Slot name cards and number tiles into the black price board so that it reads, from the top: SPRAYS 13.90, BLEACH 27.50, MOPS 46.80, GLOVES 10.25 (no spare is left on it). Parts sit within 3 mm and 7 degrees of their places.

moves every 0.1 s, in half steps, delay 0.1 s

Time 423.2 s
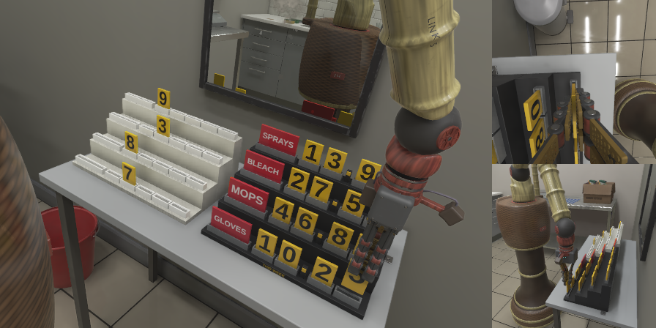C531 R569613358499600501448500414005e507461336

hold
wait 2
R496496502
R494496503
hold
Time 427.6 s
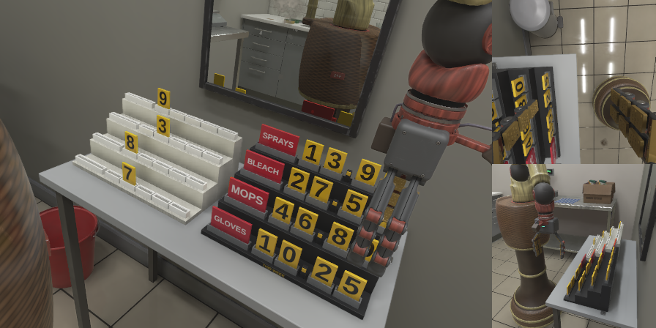C531 R557580340499600501448500414111e492430323

hold
hold
hold
hold
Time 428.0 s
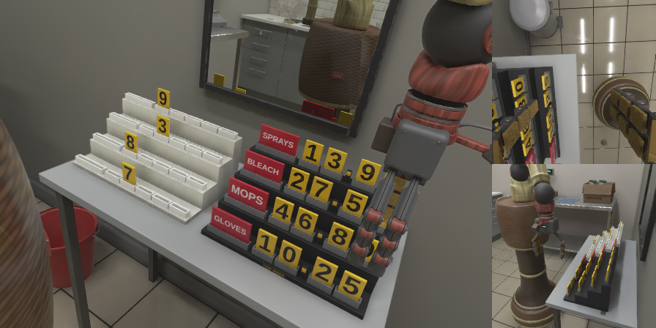C531 R557580340499600500448500414111e492430323

hold
hold
hold
hold
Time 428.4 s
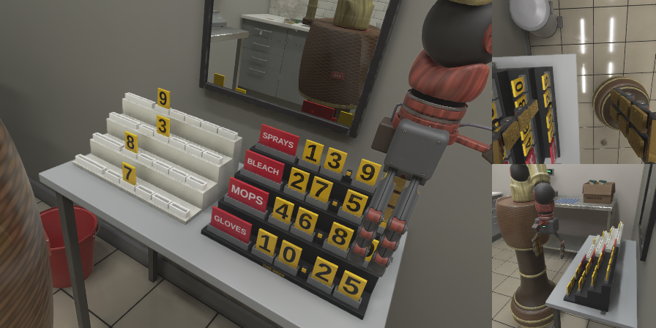C531 R557580340499600500448500414111e492430323

done
